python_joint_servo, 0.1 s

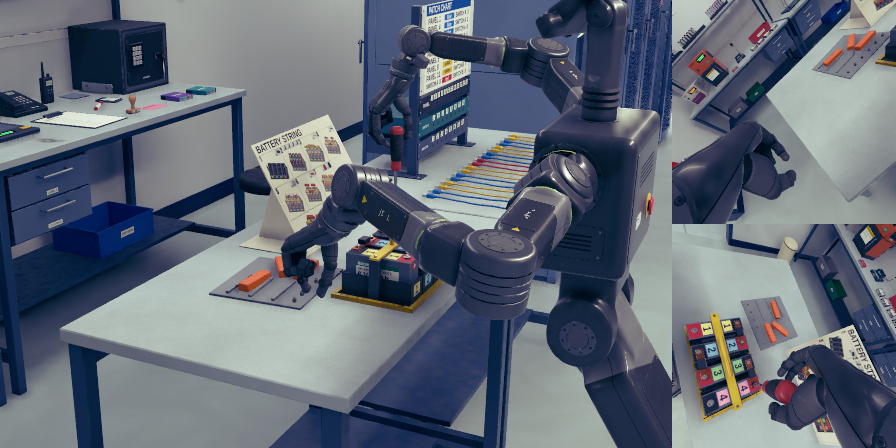R joints 119 51 -107 84 109 -79 -6, 494 -290 308, -24 -19 -95, 75 58 -31, 38, tips 15 20 124, 24 74 125, 6 73 125, -10 41 63, -22 39 58. L joints 134 96 -127 128 76 -65 26, 366 371 201, 0 0 -100, -99 17 0, 6, tips 16 -32 124, 16 -62 126, 6 -43 74, -10 -40 66, -22 -39 59. Torso joints 374. Base. Camera -306 1658 792, 42 -85 -31, -90 -44 0
right.servo_j([2.079, 0.891, -1.861, 1.465, 1.903, -1.381, -0.107])
right.gripper.move(0.038)
right.move_thumb(0.015, 0.020, 0.124)
right.move_index(0.024, 0.074, 0.125)
right.move_middle(0.006, 0.073, 0.125)
right.move_ring(-0.010, 0.041, 0.063)
right.move_little(-0.022, 0.039, 0.058)
left.servo_j([2.343, 1.682, -2.213, 2.235, 1.318, -1.127, 0.457])
left.gripper.move(0.006)
left.move_thumb(0.016, -0.032, 0.124)
left.move_index(0.016, -0.062, 0.126)
left.move_middle(0.006, -0.043, 0.074)
left.move_ring(-0.010, -0.040, 0.066)
left.move_little(-0.022, -0.039, 0.059)
torso.move(0.374)
base.move(0.000, 0.000, 0.000)

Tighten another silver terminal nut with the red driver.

right.servo_j([2.013, 0.855, -1.790, 1.361, 2.034, -1.482, -0.677])
right.move_thumb(0.015, 0.021, 0.124)
right.move_ring(-0.010, 0.041, 0.065)
right.move_little(-0.021, 0.039, 0.059)
left.servo_j([2.343, 1.681, -2.212, 2.235, 1.319, -1.129, 0.457])
left.move_thumb(0.015, -0.032, 0.124)
left.move_little(-0.021, -0.039, 0.059)
